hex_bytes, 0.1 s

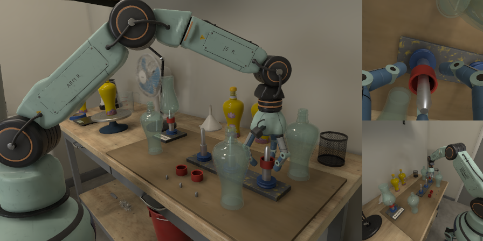R 218 323 617, -1 100 0, -40 -1 92, 54, tips 0 -34 146, 30 18 147, -30 17 147. Base. Camera 419, -2 29 96, 100 7 0

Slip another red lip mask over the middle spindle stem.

80280175A8008008009CA8007E880D81280F7FC7F180C7FF800800800
